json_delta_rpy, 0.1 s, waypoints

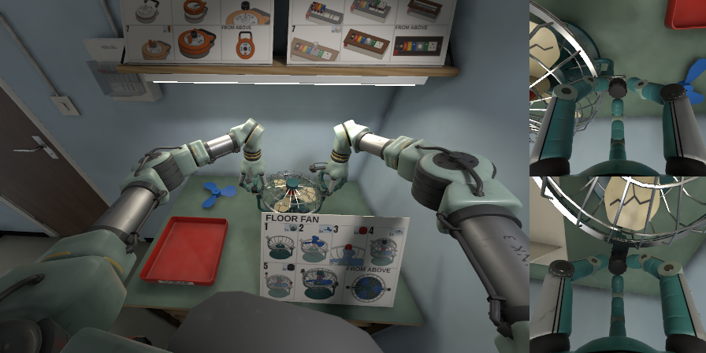R 655 -121 1040, 0 0 -100, 99 -15 0, 28, tips 0 -22 145, 18 11 145, -19 11 145. L 600 174 1040, 0 0 -100, -60 80 0, 30, tips 0 23 146, 20 -11 146, -20 -12 146. Base. Head 13 41. Camera 111 19 1542, 74 17 -66, 22 -98 0

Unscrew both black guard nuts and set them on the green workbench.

{"right": {"position": {"x": -0.1, "y": -0.2, "z": -0.8}, "rotation": {"roll": 0.0, "pitch": 0.0, "yaw": -0.2}, "grip": 0.24, "thumb": {"thumb_x": 0.0, "thumb_y": -3.1, "thumb_z": 1.0}, "index": {"index_x": 3.6, "index_y": 2.3, "index_z": 1.2}, "middle": {"middle_x": -3.0, "middle_y": 2.3, "middle_z": 1.0}}, "left": {"position": {"x": 0.1, "y": 0.2, "z": -0.6}, "rotation": {"roll": 0.0, "pitch": 0.0, "yaw": -0.1}, "grip": 0.25, "thumb": {"thumb_x": 0.0, "thumb_y": 2.0, "thumb_z": 0.0}, "index": {"index_x": 1.9, "index_y": -0.8, "index_z": 0.0}, "middle": {"middle_x": -1.9, "middle_y": -1.1, "middle_z": 0.0}}, "base": {"forward": 0.4, "left": -0.2, "turn_left": -0.1}, "head": {"pan": -0.1, "tilt": 0.0}}
